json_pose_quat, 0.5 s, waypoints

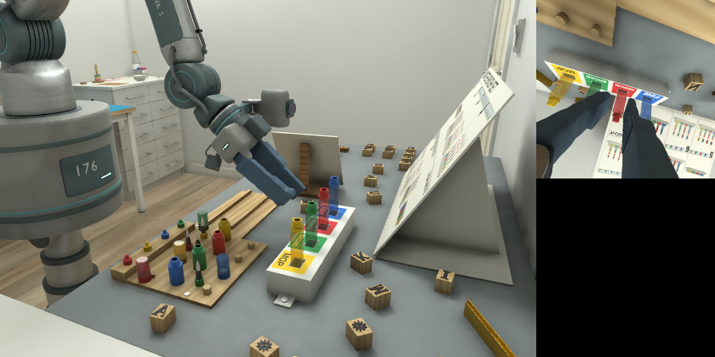R 689 -39 91, 73 3 -68, -3 100 2, 25. Base. Camera 915 -613 336, -40 85 -34, 91 42 -2
{"arm": {"position": [0.689, -0.039, 0.091], "rotation": [0.397, -0.009, 0.918, 0.013], "gripper": 0.025}, "base": [0.000, 0.000, 0.000]}

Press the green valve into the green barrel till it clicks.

{"arm": {"position": [0.511, -0.102, 0.087], "rotation": [0.591, 0.000, 0.807, 0.001]}}
